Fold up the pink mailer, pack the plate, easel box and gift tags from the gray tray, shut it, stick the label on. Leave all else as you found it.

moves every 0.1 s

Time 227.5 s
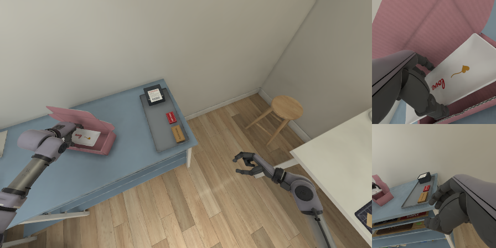C560 R553654287415553498489487599028t515526624i522568625m505568625r489540566l473538559e599633183 L349669334478598504492502400052t515499624i525408625m505455563r488457556l472459551e363613228

L503524509
L502527503
L500531500
L500532500
L500527500
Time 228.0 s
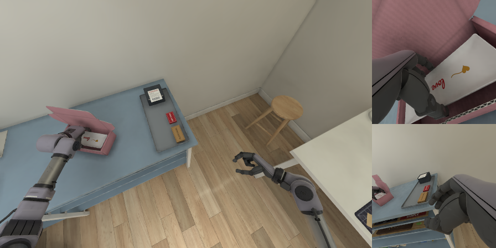C560 R553654287415553498489487599028t515526624i522568625m505568625r489540566l473538559e599633183 L350683337478598503492502400052t515499624i525408625m505455563r488457556l472459551e374626233

L500520500
L500513501
L500508500
hold
L500500500
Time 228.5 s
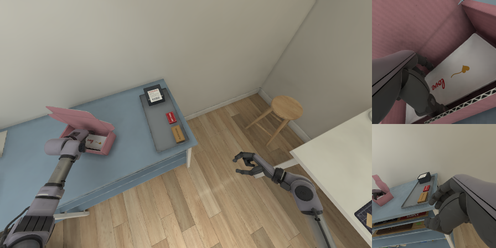C560 R553654287415553498489487599028t515526624i522568625m505568625r489540566l473538559e599633183 L350692336478598504492502400052t515499624i525408625m505455563r488457556l472459551e378629234

L500499501
hold
hold
hold
L500500500t501487501i499512501
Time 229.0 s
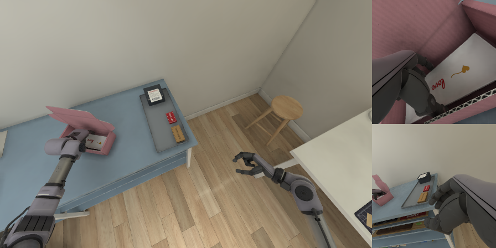C560 R553654287415553498489487599028t515526624i522568625m505568625r489540566l473538559e599633183 L350692337478598504492502400052t515499624i525408625m505455563r488457556l472459551e378629234

Lt499500500i500500501
Lt500501500i500499500
hold
Lt501500500
Lt500501500i500499500
Lt500504500i500496500
Lt500504500
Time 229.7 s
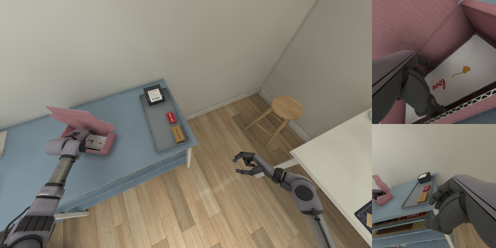C560 R553654287415553498489487599028t515526624i522568625m505568625r489540566l473538559e599633183 L350692337478597504492502400060t515504624i525402625m505455563r488457556l472459551e378629234

Li500499500m500500502r500501502l500501501
Lt501500500m500501506r500501505l500501504
L500498500t500499500m500502507r500501505l500501504
L500494500i500501500m500501507r500501505l500501505
L500485500m500500505r500501505l500501504
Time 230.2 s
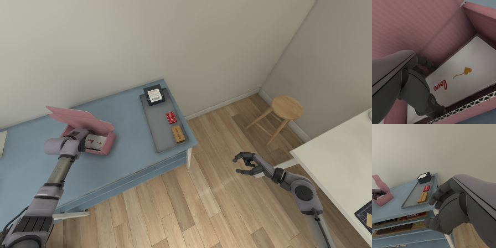C560 R553654287415553498489487599028t515526624i522568625m505568625r489540566l473538559e599633183 L350691337478597504492502400059t515505624i525403625m505457570r488458561l473461555e378629234

L499474500r500501504l500501504
L499464500m500499502r500501503l500501503
L500459500
L499465499500500496500m500500501
L497480497498499489500
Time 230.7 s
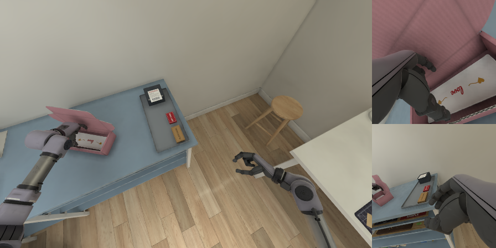C560 R553654287415553498489487599028t515526624i522568625m505568625r489540566l473538559e599633183 L350672336482598503492502400059t515504624i525403625m505456574r489460566l473462559e367618230

L496490495497499483500
L496493495497499481500
L497493495497499482500
L501493495497500483500
L514495494498503487500
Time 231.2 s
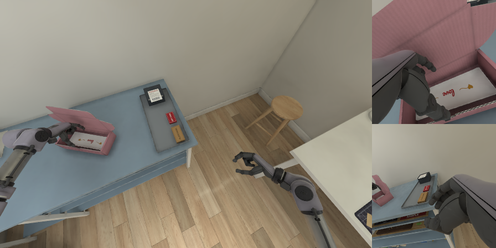C560 R553654287415553498489487599028t515526624i522568625m505568625r489540566l473538559e599633183 L350669333511599497493498400059t515504624i525403625m505457574r489460566l473462559e360606232

L534497491499507494500
L548499489499510498500
L552501489500512499500
L551500490500512500500
L552500489500511500500
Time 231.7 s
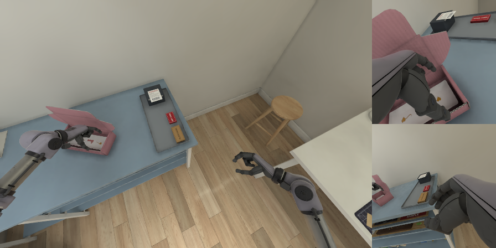C560 R553654287415553498489487599028t515526624i522568625m505568625r489540566l473538559e599633183 L377668327515599493473498404059t515504624i525403625m505457574r489460566l473462559e358603227

L552500490500511499500
L551500492500512499500
L552501496500512500500
L552501500500512500500
L553501505500512499500
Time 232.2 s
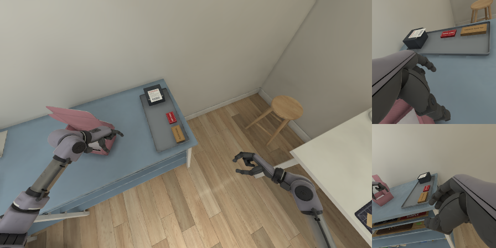C560 R553654287415553498489487599028t515526624i522568625m505568625r489540566l473538559e599633183 L402668323514599490455498411059t515504624i525403625m505457574r489460566l473462559e368620227

L551502510500511500500
L549502514500510500500
L550502516499510500500
L550502517499511500500
L549503517500511500500
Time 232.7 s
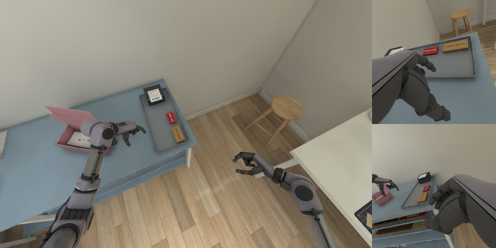C560 R553654287415553498489487599028t515526624i522568625m505568625r489540566l473538559e599633183 L430669330512598487437498422059t515504624i525403625m505457574r489460566l473462559e400642241

L549503518500511500500
L550502517500511500500
L549502517501510500500
L548503517500510500500
L548503517500511500500
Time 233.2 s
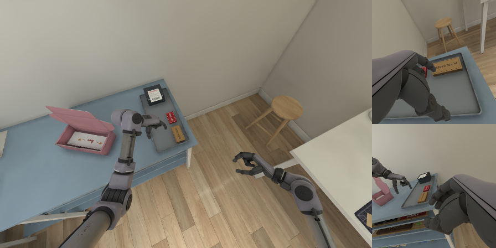C560 R553654287415553498489487599028t515526624i522568625m505568625r489540566l473538559e599633183 L460671340509598485421498438059t515504624i525403625m505457574r489460566l473462559e432643255

L550502518501511500500
L550502517500510500500
L549502517500510500500
L538501513501508500500
L517500506
